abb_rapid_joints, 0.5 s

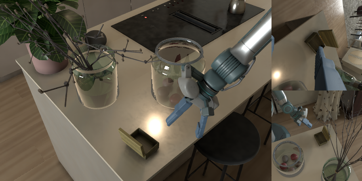R joints 14 27 126 114 18 -31, 592 -70 143, 59 14 -79, 81 -10 58, 90. Torso joints 307. Camera 632 496 792, 9 -73 -67, -100 -8 -4
MoveAbsJ [14.2,26.9,126.1,113.7,17.9,-30.8], vmax, fine, tool0;
g_MoveTo 90.0;
Set_torso [307.1];

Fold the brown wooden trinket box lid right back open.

Stop;
